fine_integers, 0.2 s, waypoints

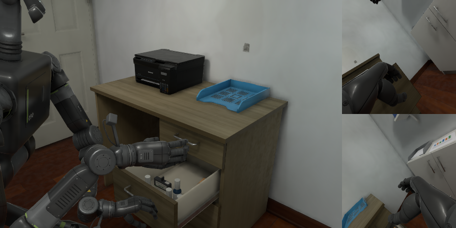R 544 -119 471, 45 87 -22, 89 -44 9, 80, tips 15 -1 124, 21 94 126, 4 94 126, -13 94 122, -27 95 107. L 468 -57 113, 66 12 -74, -73 -13 -67, 40, tips 15 -19 124, 22 -74 125, 4 -74 125, -13 -75 122, -28 -77 109. Camera 527 -878 884, 2 92 -39, 100 -2 0
54356,-11881,47146,-17235,-11606,-14506,8006,1491,-83,12411,2104,9423,12571,393,9422,12568,-1264,9450,12177,-2737,9535,10686,46812,-5674,11342,-19288,16066,-6154,4042,1484,-1881,12446,2151,-7424,12512,377,-7422,12513,-1265,-7492,12165,-2756,-7678,10884

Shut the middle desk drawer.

54364,-11876,47147,-17243,-11616,-14502,8025,1495,-95,12409,2099,9462,12560,399,9447,12537,-1257,9437,12162,-2726,9535,10691,47277,-5240,11329,-19293,16067,-6153,3129,1484,-2381,12446,2051,-7024,12512,377,-6922,12513,-1264,-6992,12165,-2756,-7178,10884
